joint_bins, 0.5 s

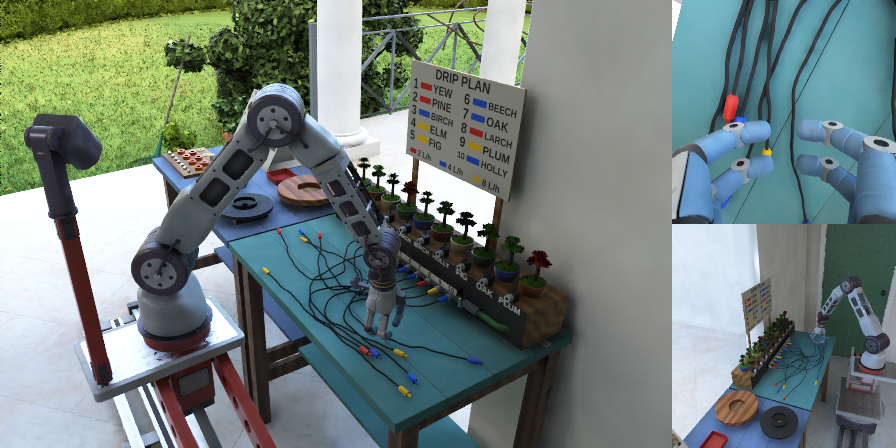R joints 124 33 117 18 26 -75, 23 -438 47, 6 -14 -99, 42 -89 16, 21, tips 19 -19 130, 18 19 130, -18 19 131, -18 -18 131. Torso joints 408. Base. Camera -831 299 915, 73 -50 -46, -56 -83 0

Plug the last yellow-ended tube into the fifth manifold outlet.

174 133 125 146 122 125 43 128 128 128 128 128 128 128 128 128 128 128 128 128 128 128 128
